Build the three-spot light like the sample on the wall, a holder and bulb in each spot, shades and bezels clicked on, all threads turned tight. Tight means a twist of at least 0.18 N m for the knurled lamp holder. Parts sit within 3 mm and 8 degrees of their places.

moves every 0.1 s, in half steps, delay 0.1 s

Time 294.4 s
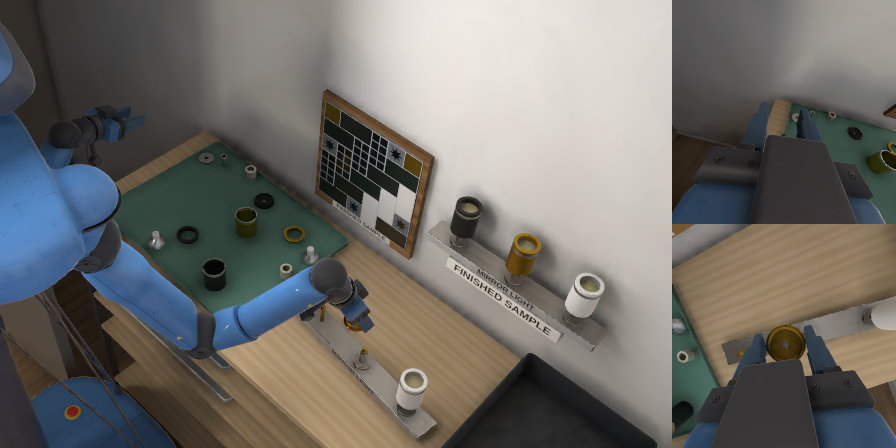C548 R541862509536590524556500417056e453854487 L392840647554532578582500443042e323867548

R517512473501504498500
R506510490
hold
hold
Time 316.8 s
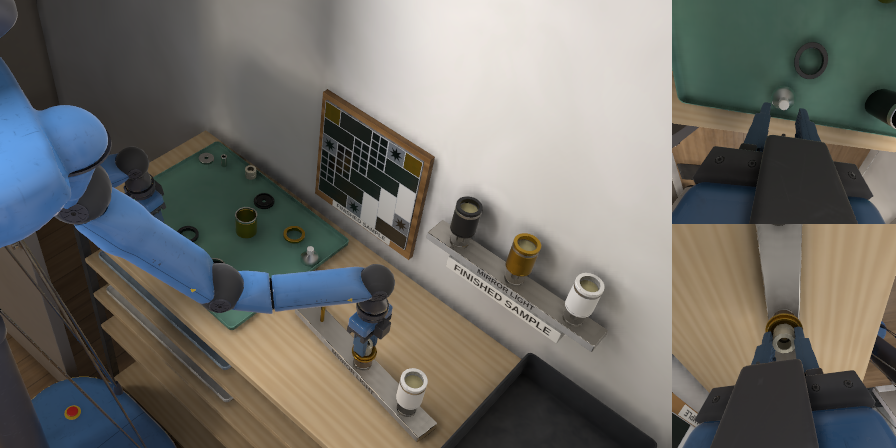C548 R543876500500600500427500432030e464815490 L410877586510599511573500432038e330835555

R501500498501604498500
R501500498501604498500
R501500498501604498500
R501500498499604497500
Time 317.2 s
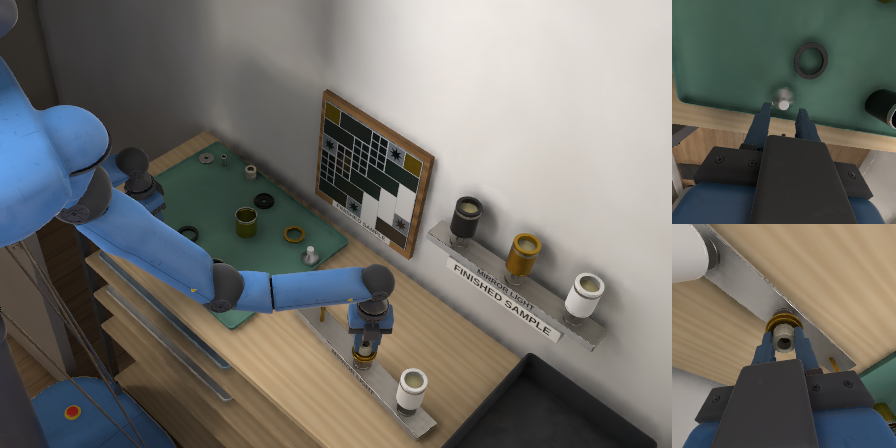C548 R543876500500600500400500504030e464815490 L410877586510599511573500432038e330835555

R501500498501604498500
R501500498501604498500
R501500498498602499500
R499500497500596500513
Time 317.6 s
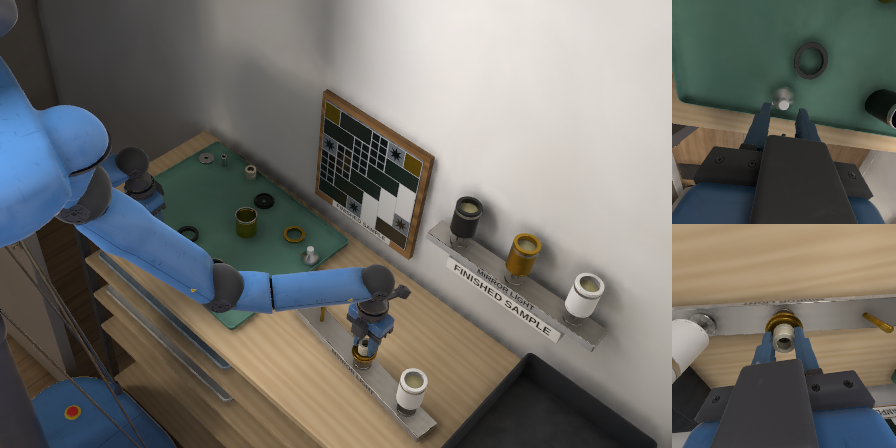C548 R543876500500600500433500574030e464815489 L410877586510599511573500432038e330835555

R498500499500560500500
R498500499498520499500
hold
R500500500500500500500
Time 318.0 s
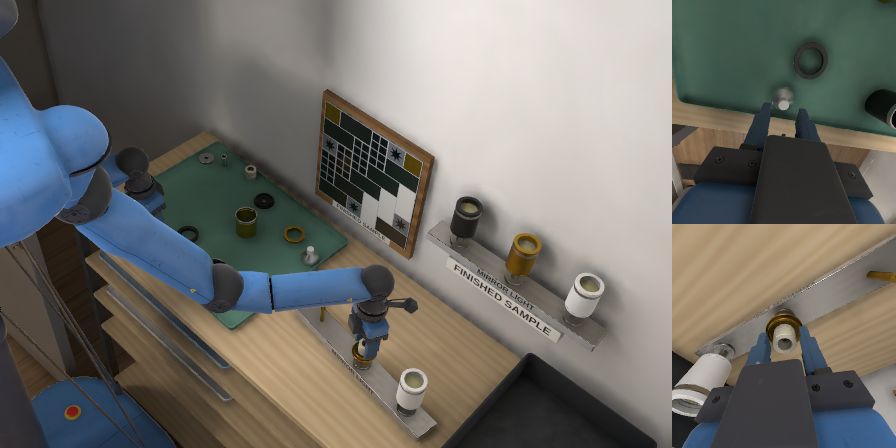C548 R543876500501600499463501593043e464815489 L410877586510599511573500432038e330835555

hold
hold
R500500500500456500500
R500500500500412500500
R500498500500398500500
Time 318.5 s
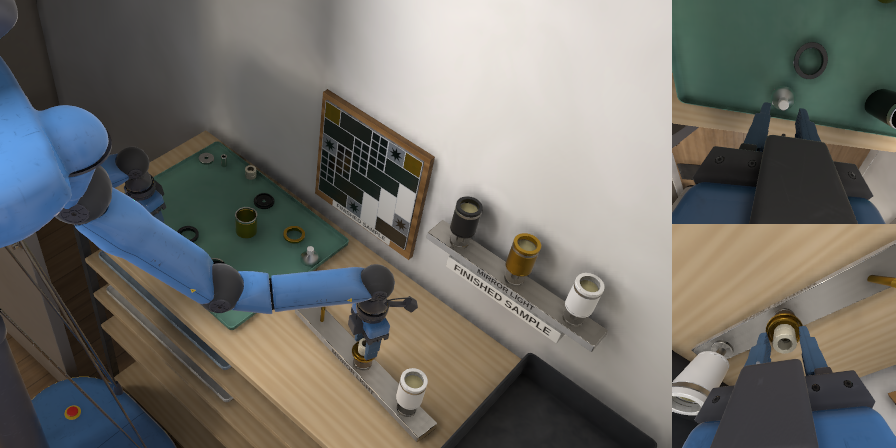C548 R543876500501600500452501588043e464815489 L410877586510599511573500432038e330835555

R498498499500398500500
R498500499500396500500
R500500500498396499500
R500500500498396499500
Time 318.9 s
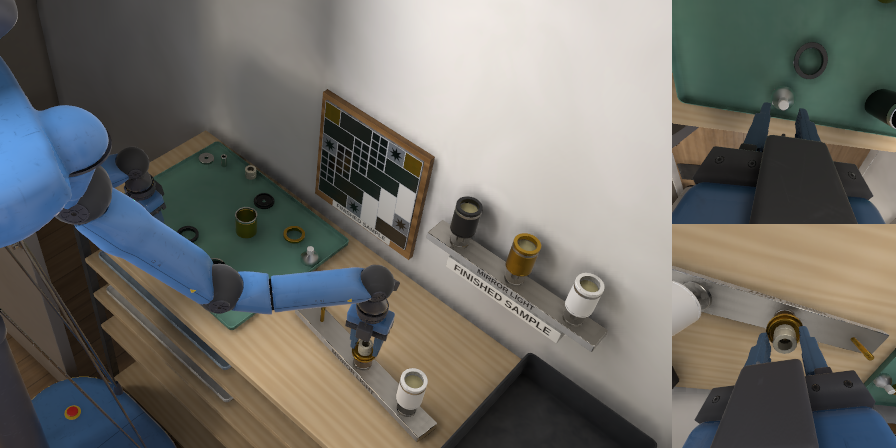C548 R543876500501600500404501528043e464815489 L410877586510599511573500432038e330835555

R499500502499396502500
R500500500499396502500
R500498500500398500500
R500498500500398500500
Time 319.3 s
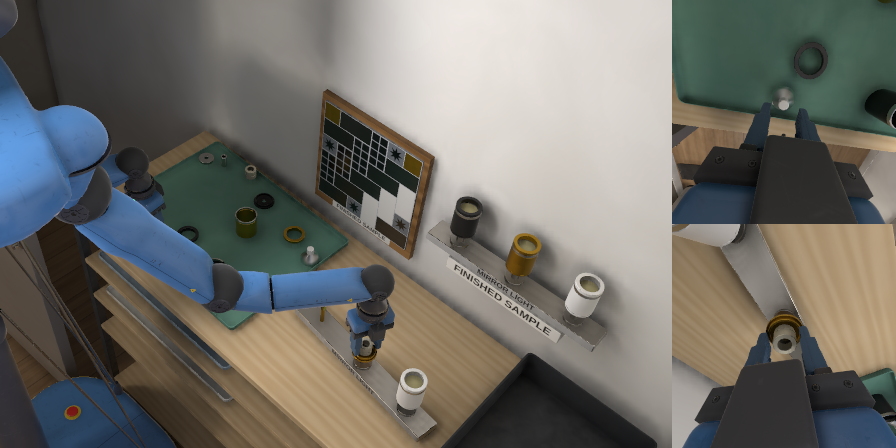C548 R543876500501600500413500452043e464815490 L410877586510599511573500432038e330835555

R500500500500396500500
R500500500498396499500
R498498499498396499500
R498498499499396502500
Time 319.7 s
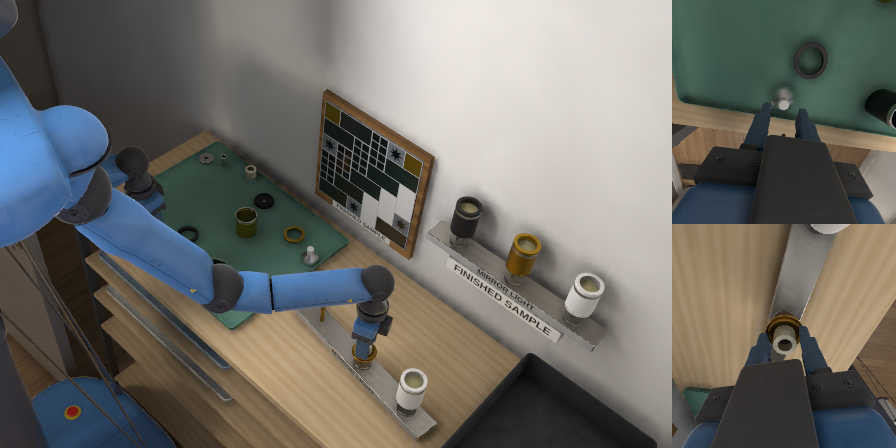C548 R543876500501600500472500404043e464815489 L410877586510599511573500432038e330835555

R500500500499398502500
R500500500500398500500
R500500500500396500500
R500498500498396499500
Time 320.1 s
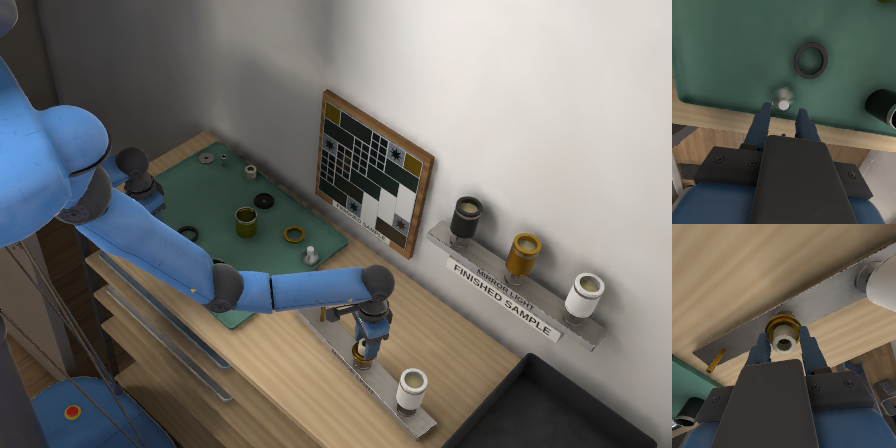C548 R543876500500600500548500412043e464815489 L410877586510599511573500432038e330835555

R500498500498396499500
R498500499500396500500
R500500500500398500500
R500500500500398500500
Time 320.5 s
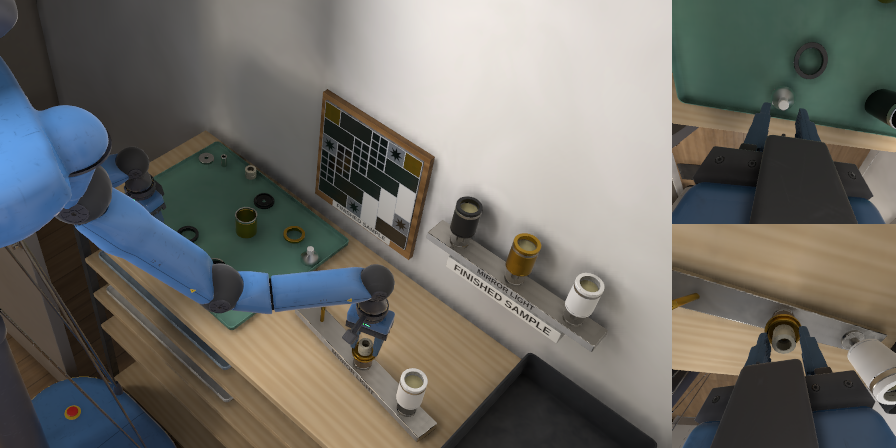C548 R543876500501600500596499472043e464815489 L410877586510599511573500432038e330835555

R500500500497396501500
R500498500498396499500
R499498502500396500500
R498500499500398500500
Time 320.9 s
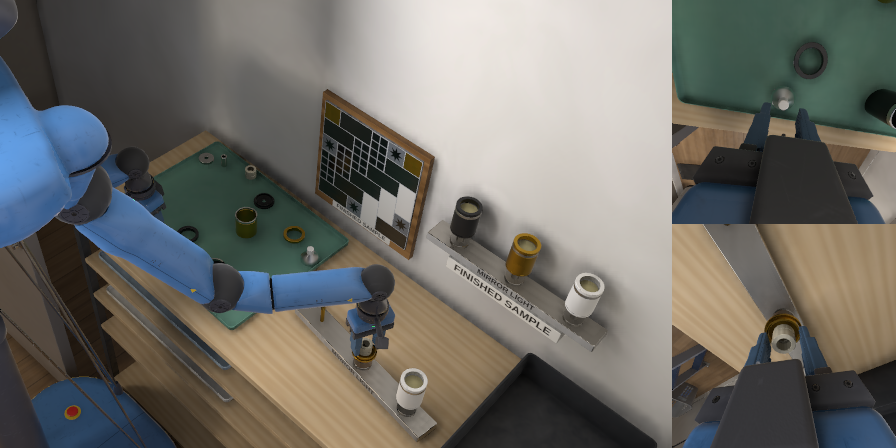C548 R543876500501600500588500548043e464815490 L410877586510599511573500432038e330835555

R500500500500404500500
R500500500500440500500
hold
R500498500498496499500
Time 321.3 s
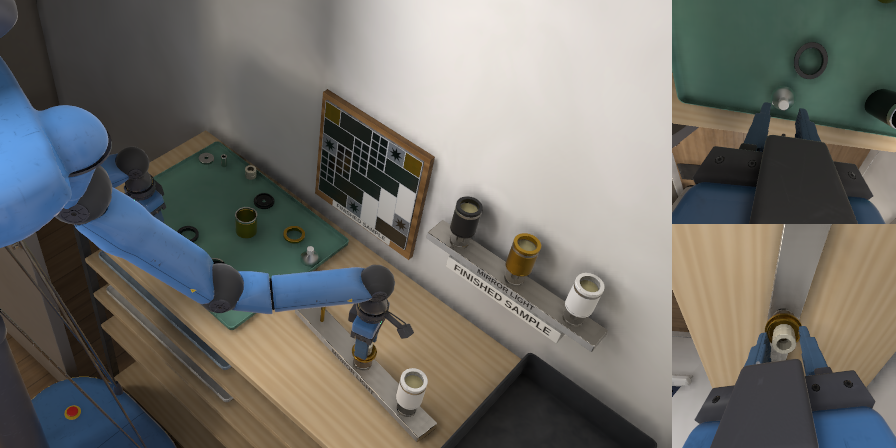C548 R543876500500600500541500591043e464815489 L410877586510599511573500432038e330835555

R500498500498500499475
hold
R498500499
hold
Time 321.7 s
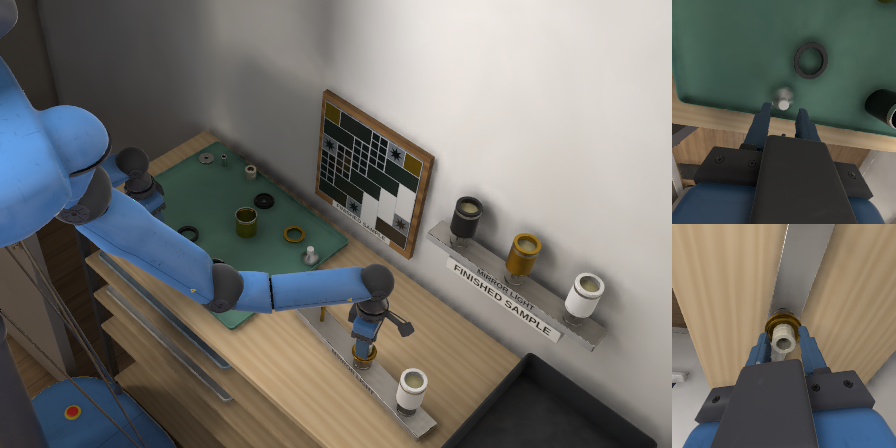C548 R543876500501600499540500592034e464815490 L410877586510599511573500432038e330835555

hold
hold
R500500500502506501500
R500500500502544501500
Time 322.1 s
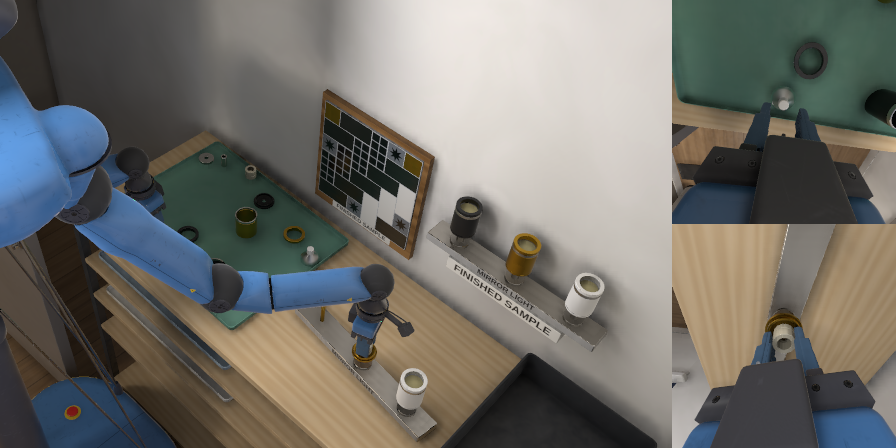C548 R543876500501600499540500591030e463815490 L410877586510599511573500432038e330835555

R500500500502584501500
R500500500502600501500
R500500500503602499500
R500500500503602499500
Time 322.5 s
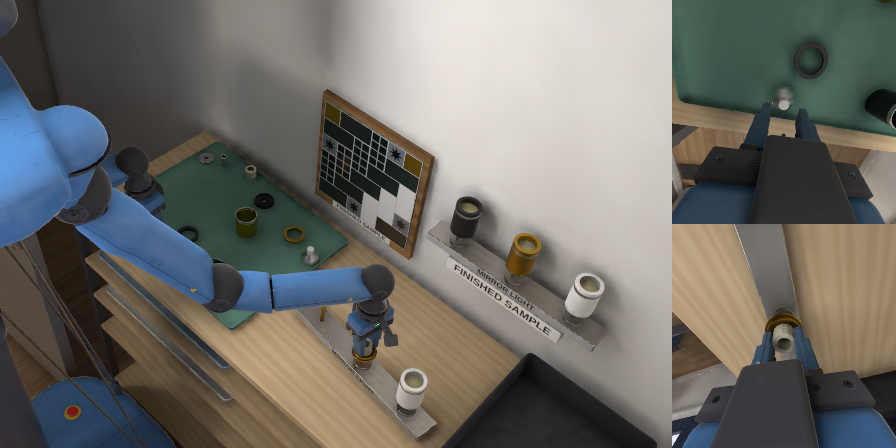C548 R543876500500600499586500552030e464815490 L410877586510599511573500432038e330835555

R500500500501604498500
R500500500501604498500
R500500500501604498500
R500500500501604498500
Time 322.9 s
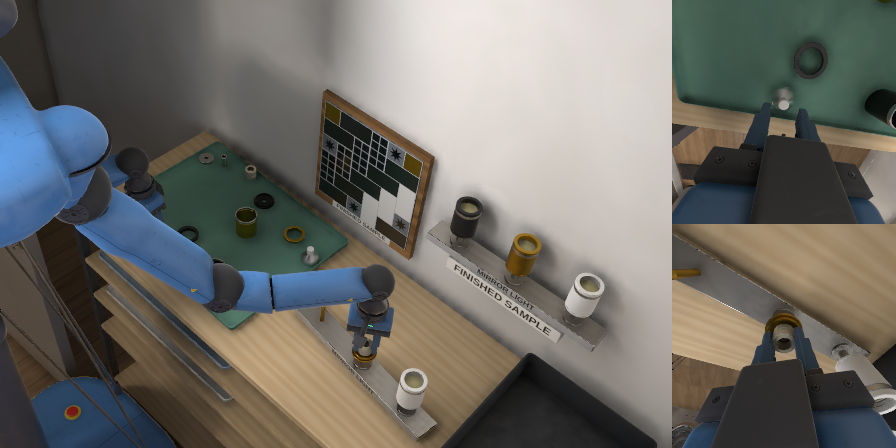C548 R543876500500600499597500476030e464815490 L410877586510599511573500432038e330835555

R502500501501604498500
R502500501501604498500
R502500501501602498500
R502500501501602498500
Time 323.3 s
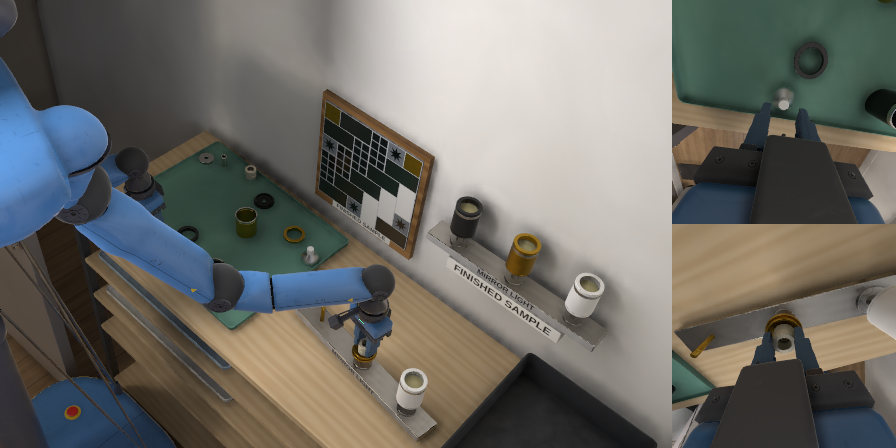C548 R543876500500600500552500414030e464815490 L410877586510599511573500432038e330835555

R502500501501604498500
R503500499501604498500
R503500499501604498500
R501500498499604497500
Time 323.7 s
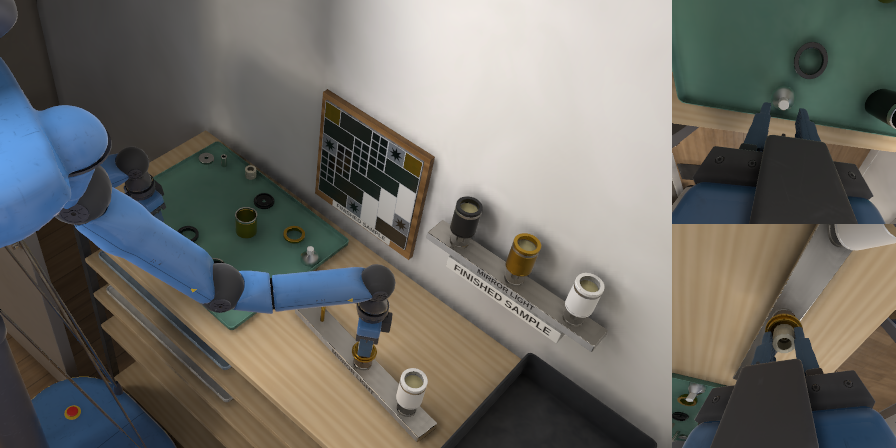C548 R543876500500600500477500403030e464815490 L410877586510599511573500432038e330835555

R501500498499604497500
R501500498501604498500
R501502498501604498500
R501502498501604498500
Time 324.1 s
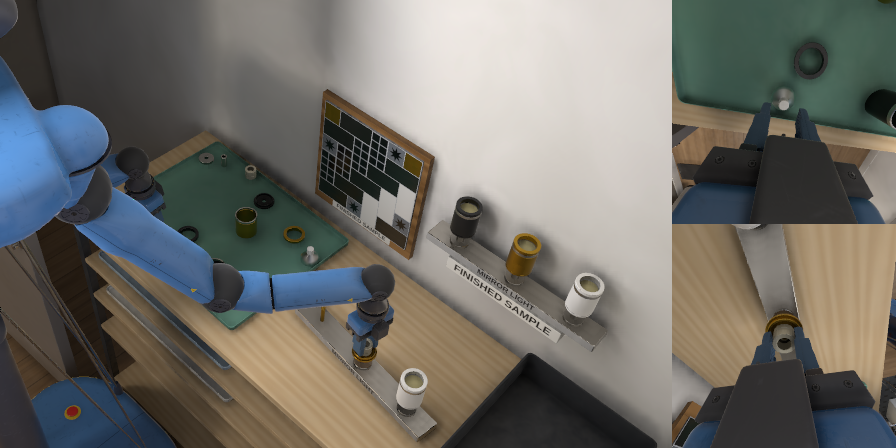C548 R543876500500600500415500448030e464815490 L410877586510599511573500432038e330835555

R501502498501604498500
R501502498501604498500
R501502498499604497500
R501502498499604497500
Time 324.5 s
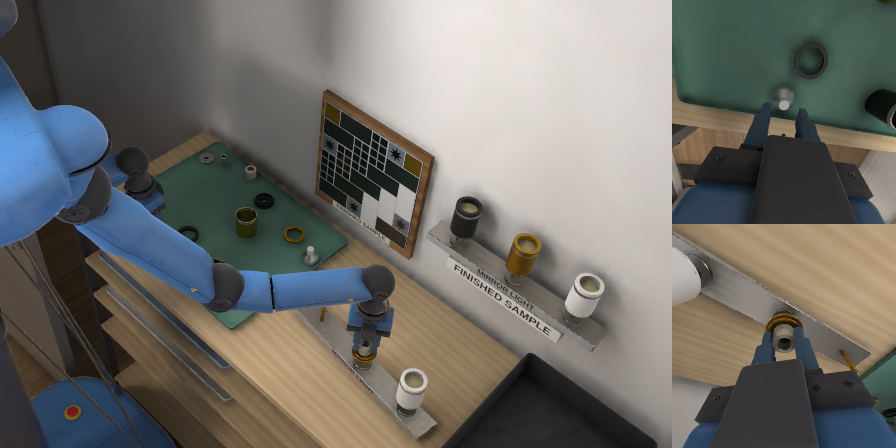C548 R543876500500600500403500524030e464815490 L410877586510599511573500432038e330835555

R501502498499604497500
R501502498499602497500
R499502497499596497513
R499502497499560497500
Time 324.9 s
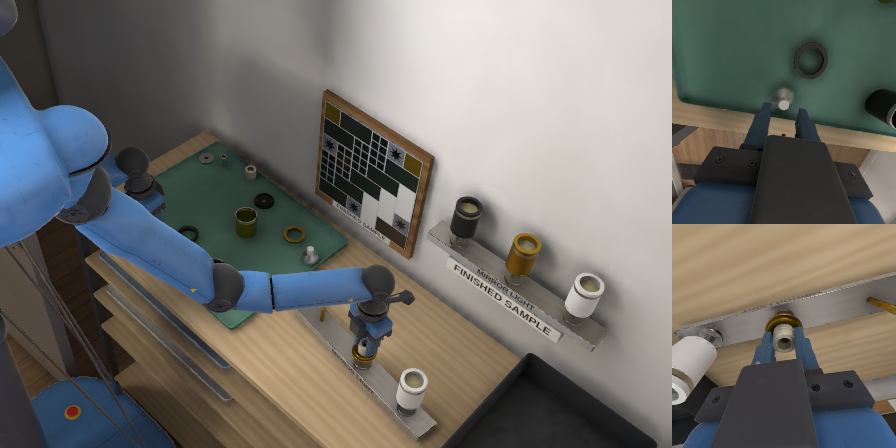C548 R543876500500600500447500585030e464815489 L410877586510599511573500432038e330835555

R498502499498522499500
hold
hold
R500498500
hold
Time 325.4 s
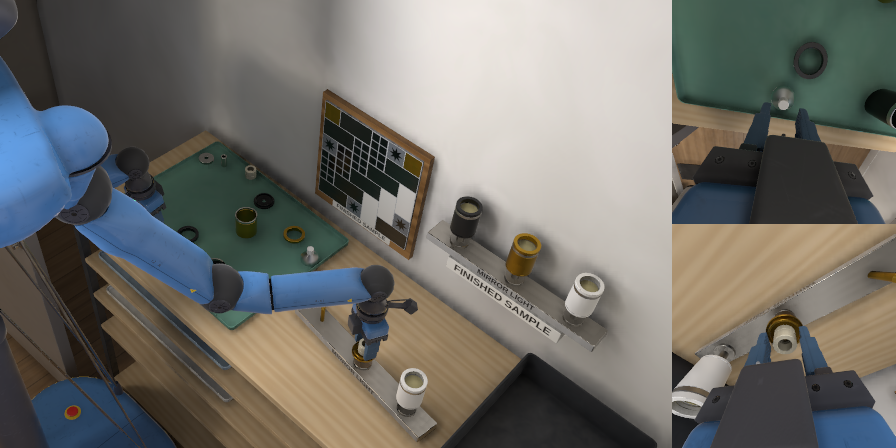C548 R543876500501600499464501593043e464815490 L410877586510599511573500432038e330835555

hold
hold
R500500500500456500500
R500500500500412500500
R500500500500398500500
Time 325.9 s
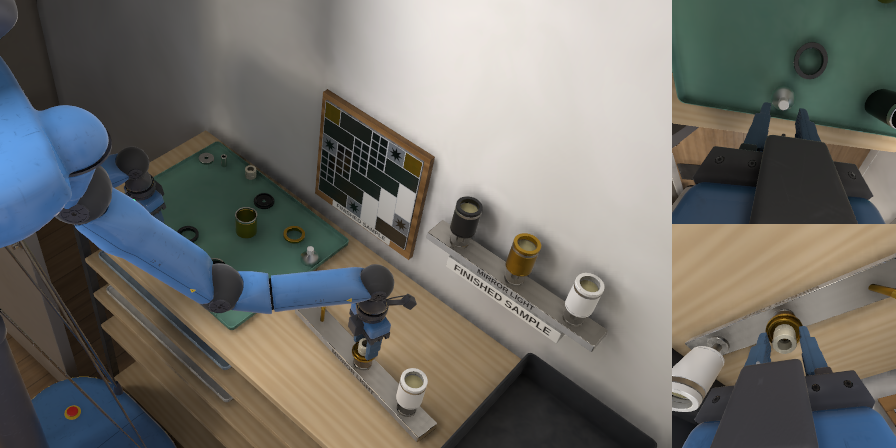C548 R543876500501600499444501583043e463815490 L410877586510599511573500432038e330835555

R500500500500396500500
R500500500500396500500
R500498500499398502500
R500498500499396502500
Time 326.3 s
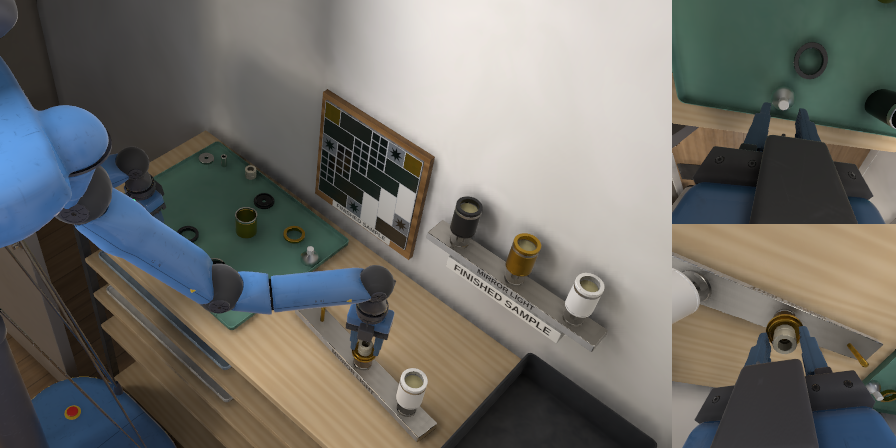C548 R543877500501600500402501519043e463816489 L410877586510599511573500432038e330835555

R500498500500396500500
R500500500500396500500
R498500499498396499500
R500498500498396499500
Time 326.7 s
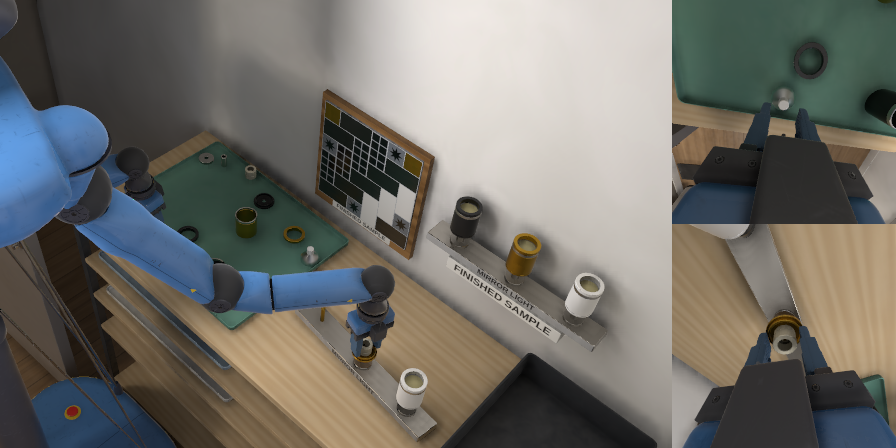C548 R543877500500600500417500444043e464815489 L410877586510599511573500432038e330835555

R500498500500396500500
R500500500500398500500
R498500499499398502500
R498500499499396502500
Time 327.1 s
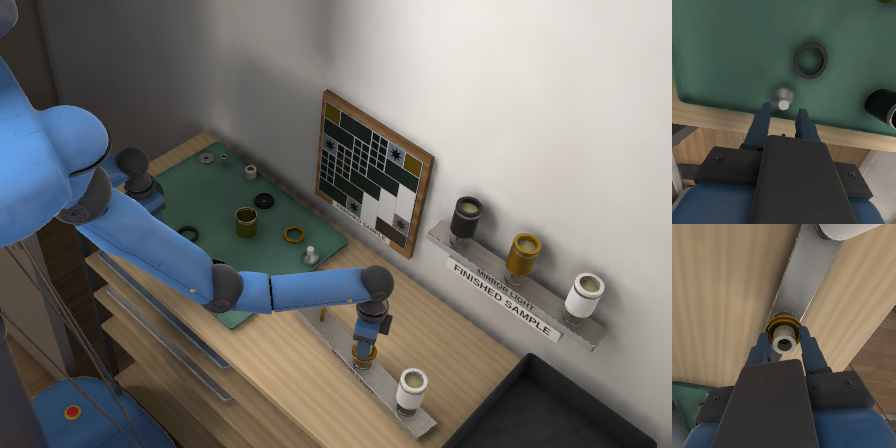C548 R543876500501600500481500402043e464815489 L410877586510599511573500432038e330835555

R500500500500396500500
R500500500498396499500
R500498500498396499500
R499498502500396500500
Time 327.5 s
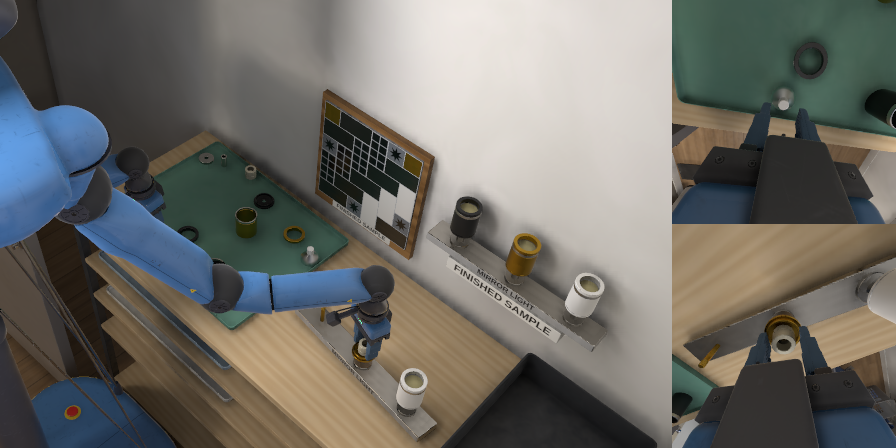C548 R543877500501600500557499418043e464815489 L410877586510599511573500432038e330835555

R500500500500398500500
R500500500500398500500
R500500500498396499500
R500498500498396499500
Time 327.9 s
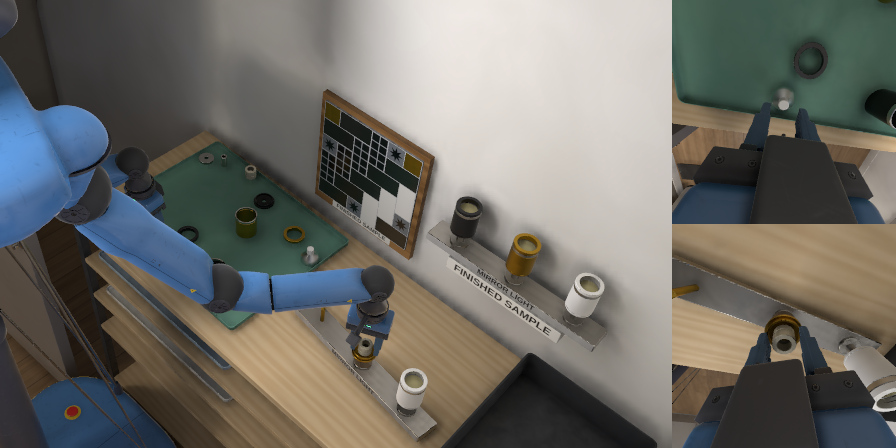C548 R543877500501600500598499481043e464815489 L410877586510599511573500432038e330835555

R498498499499396502500
R498500499499396502500
R500500500500396500500
R500500500498398499500
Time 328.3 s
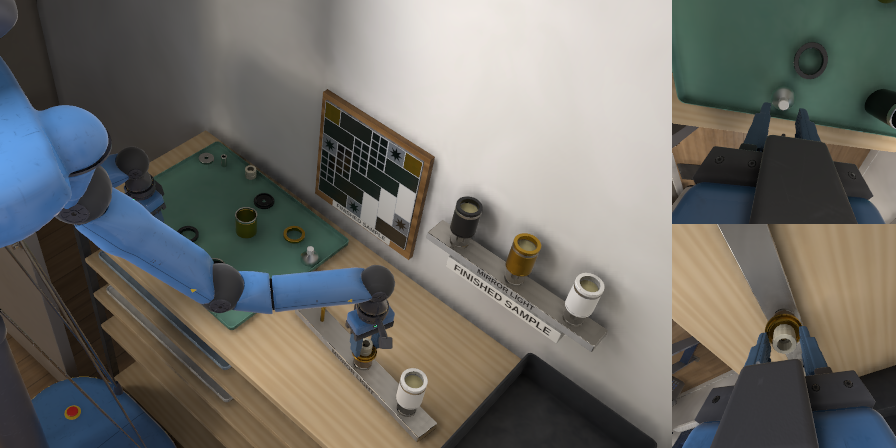C548 R543877500500600500583500556043e464815489 L410877586510599511573500432038e330835555

R500498500498404499500
R500498500500440500500
hold
R500500500
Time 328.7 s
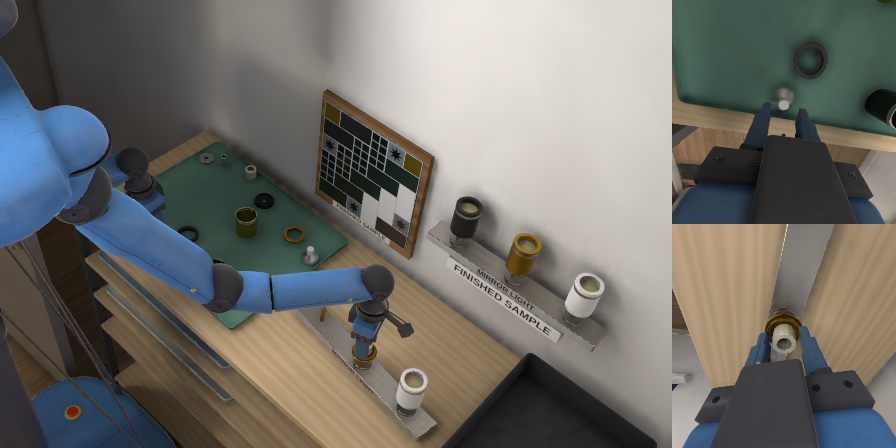C548 R543876500501600500540500592043e464815490 L410877586510599511573500432038e330835555

R500500500500500500475
hold
hold
hold
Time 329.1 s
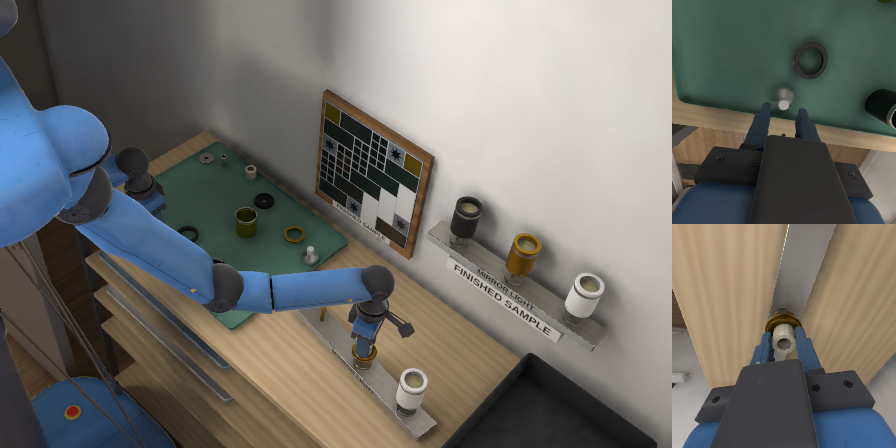C548 R543876500500600500540500592031e464815490 L410877586510599511573500432038e330835555

R500500500500508500500
R500500500500544500500
R500500500500582500500
R500500500501600498500
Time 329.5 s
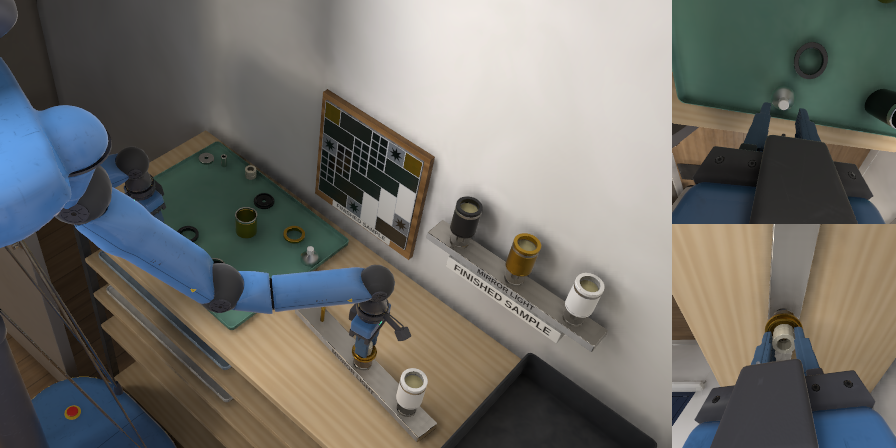C548 R543876500500600499560500580030e464815490 L410877586510599511573500432038e330835555

R500500500501604498500
R500500500501602498500
R500500500501602498500
R500500500501604498500
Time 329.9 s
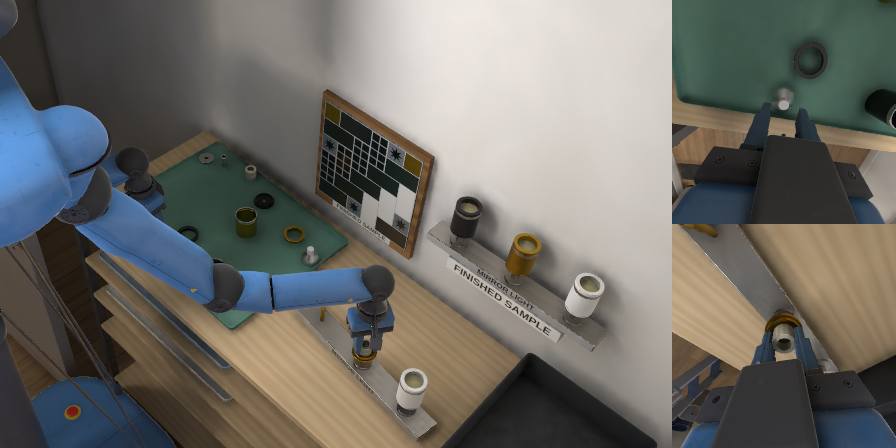C548 R543877500500600499599500516030e464815490 L410877586510599511573500432038e330835555

R500500500501604498500
R502500501501604498500
R502500501501604498500
R502500501501604498500
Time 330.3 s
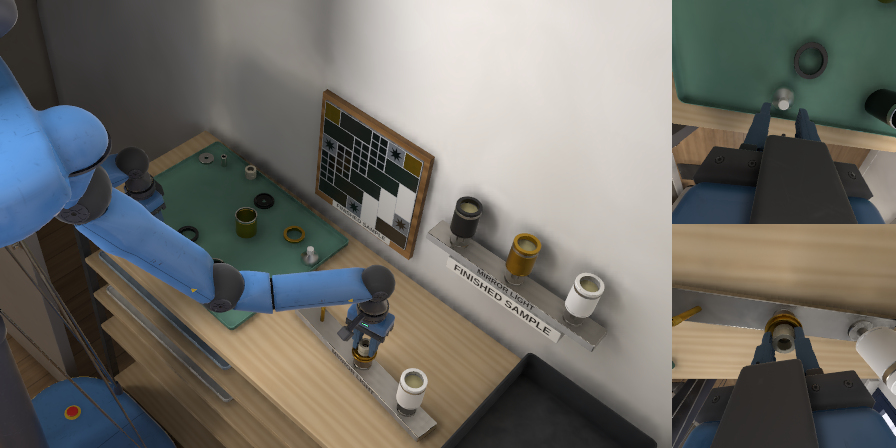C548 R543877500500600500581500441030e464815490 L410877586510599511573500432038e330835555

R502500501501604498500
R502500501501604498500
R503500499499602497500
R503500499499602497500
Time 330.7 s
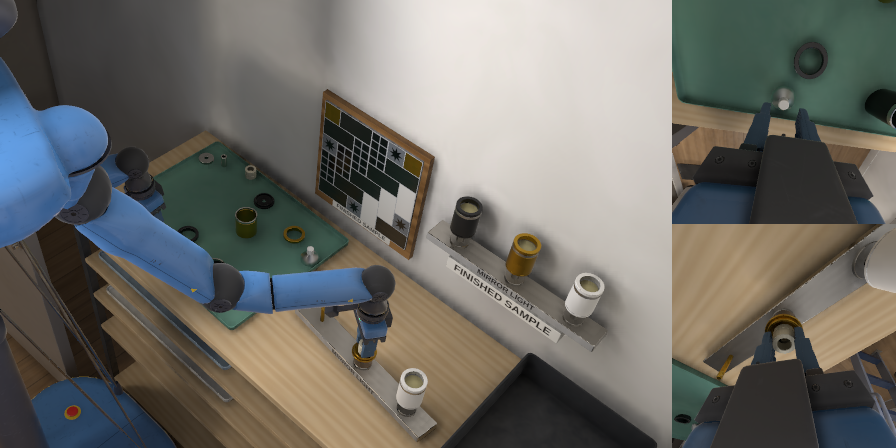C548 R543877500499600500515500401030e464815490 L410877586510599511573500432038e330835555

R503500499499604497500
R503500499499604497500
R503500499499604497500
R501500498499604497500
